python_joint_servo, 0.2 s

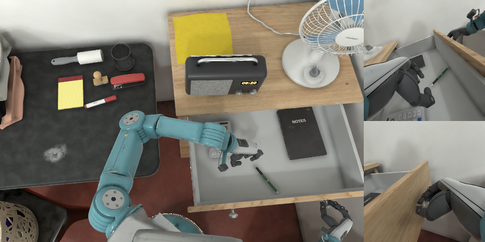R joints 64 73 -74 123 3 -48 148, 586 -288 62, 56 56 -61, 71 -71 0, 17, tips 16 31 123, 22 57 123, 4 68 125. L joints 71 33 -53 118 60 -72 43, 507 26 119, -17 -33 -93, -84 54 -4, 19, tips 17 -23 107, 17 -69 108, 6 -44 74. Torso joints 154. Camera 236 86 1059, 25 21 -95, 64 -77 -1
right.servo_j([1.116, 1.279, -1.296, 2.149, 0.049, -0.845, 2.584])
right.gripper.move(0.017)
right.move_thumb(0.016, 0.031, 0.123)
right.move_index(0.022, 0.057, 0.123)
right.move_middle(0.004, 0.068, 0.125)
left.servo_j([1.236, 0.584, -0.928, 2.051, 1.054, -1.260, 0.750])
left.gripper.move(0.019)
left.move_thumb(0.017, -0.023, 0.107)
left.move_index(0.017, -0.069, 0.108)
left.move_middle(0.006, -0.044, 0.074)
torso.move(0.154)

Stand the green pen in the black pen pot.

right.servo_j([1.111, 1.297, -1.297, 2.150, 0.046, -0.829, 2.590])
right.gripper.move(0.002)
right.move_thumb(0.010, 0.063, 0.108)
right.move_index(0.021, 0.050, 0.120)
right.move_middle(0.005, 0.048, 0.115)
left.servo_j([1.267, 0.433, -1.064, 1.954, 0.827, -1.328, 0.812])
left.gripper.move(0.016)
left.move_thumb(0.017, -0.026, 0.107)
left.move_index(0.017, -0.068, 0.108)
